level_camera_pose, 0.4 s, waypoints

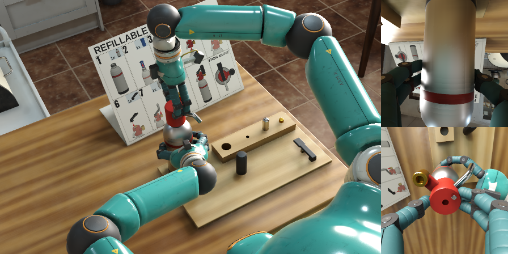R -89 826 901, 1 100 0, 45 -1 -89, 39, tips 0 -28 145, 12 27 146, -12 28 146. L -82 956 899, -22 44 87, -97 1 -25, 64, tips 0 46 145, 12 -36 146, -12 -36 147. Base. Camera 1916, -4 71 71, 100 6 0
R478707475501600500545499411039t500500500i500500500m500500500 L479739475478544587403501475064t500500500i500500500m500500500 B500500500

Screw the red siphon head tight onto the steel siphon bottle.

R478707475501600500471500404024t500518495i500487497m500486497 L479739475478544587403501474049t500463492i500531490m500532491
